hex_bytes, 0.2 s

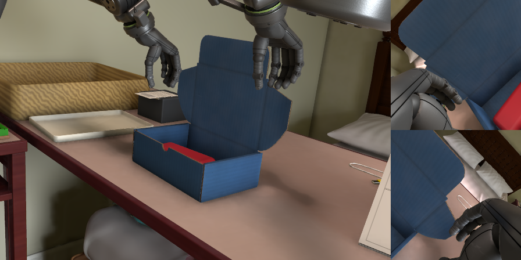R 133 101 705, 0 100 0, 68 0 73, 31, tips 13 18 104, 18 61 105, 4 61 105, -11 62 102, -23 63 92. L -58 149 886, 2 100 -2, -82 0 -57, 35, tips 13 -15 104, 18 -63 105, 3 -63 106, -11 -63 102, -23 -63 92. Base. Camera 1124, 3 27 96, 100 -10 0

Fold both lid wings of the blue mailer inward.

81491E7D08008008009E18008008008008008008008008008008008008008008006EA7536DA8047DD837A767FF8188007FF7FF800800802800800800800800800800800800800
